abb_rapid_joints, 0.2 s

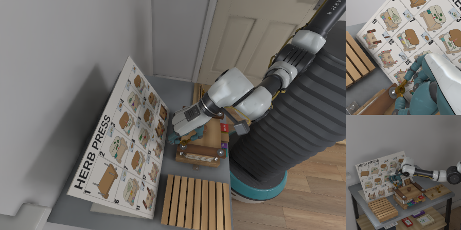R joints 32 -1 68 -17 -68 33, 613 -264 133, 0 5 -100, 87 -50 -2, 21, tips 16 22 107, 17 71 108, 7 45 63, -10 43 56, -22 41 51. Torso joints 460. Base. Camera 841 -142 608, -46 -37 -80, -70 71 8
MoveAbsJ [32.3,-0.9,68.1,-17.3,-68.2,32.9], vmax, fine, tool0;
g_MoveTo 20.9;
Set_thumb [16.5,21.8,106.7];
Set_index [16.8,70.7,107.6];
Set_middle [6.7,44.6,62.6];
Set_ring [-9.9,42.5,56.0];
Set_little [-21.9,41.5,51.2];
Set_torso [460.4];
Set_base [0.0,0.0,0.0];

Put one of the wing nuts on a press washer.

MoveAbsJ [32.4,-0.8,66.9,-17.0,-67.5,33.2], vmax, fine, tool0;
g_MoveTo 5.9;
Set_thumb [16.7,29.2,104.2];
Set_index [18.1,62.5,104.9];
Set_ring [-9.9,42.7,55.6];
Set_little [-21.6,41.5,51.2];
Set_base [-0.2,-0.1,0.0];
